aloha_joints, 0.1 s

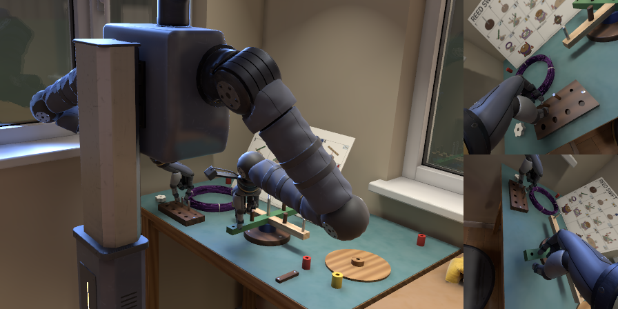R joints 27 33 -82 127 10 -66 36, 280 14 84, 0 0 -100, 59 81 0, 10, tips 15 29 124, 15 65 126, 6 43 74, -10 40 66, -21 40 59. L joints -44 52 -3 128 9 -42 44, 301 319 54, 0 -1 -100, -100 5 0, 7, tips 15 -31 125, 15 -63 126, 6 -44 74, -10 -40 66, -21 -39 59. Torso joints 778. Base. Camera -588 -953 658, 63 73 -28, 76 -64 4
[-0.763, 0.913, -0.049, 2.227, 0.154, -0.732, 0.760, 0.07, 0.015, -0.031, 0.125, 0.015, -0.063, 0.126, 0.006, -0.044, 0.074, -0.010, -0.040, 0.066, -0.021, -0.039, 0.059, 0.465, 0.574, -1.440, 2.215, 0.173, -1.147, 0.623, 0.10, 0.015, 0.029, 0.124, 0.015, 0.065, 0.126, 0.006, 0.043, 0.074, -0.010, 0.040, 0.066, -0.021, 0.040, 0.059, 0.778, 0.000, 0.000, 0.000]

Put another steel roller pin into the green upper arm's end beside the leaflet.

[-0.753, 0.903, -0.060, 2.218, 0.146, -0.729, 0.755, 0.07, 0.015, -0.032, 0.125, 0.015, -0.062, 0.126, 0.006, -0.043, 0.073, -0.010, -0.040, 0.066, -0.021, -0.039, 0.060, 0.464, 0.574, -1.440, 2.215, 0.172, -1.146, 0.623, 0.11, 0.015, 0.029, 0.124, 0.015, 0.065, 0.126, 0.006, 0.044, 0.074, -0.010, 0.040, 0.066, -0.022, 0.040, 0.059, 0.778, 0.000, 0.000, 0.000]
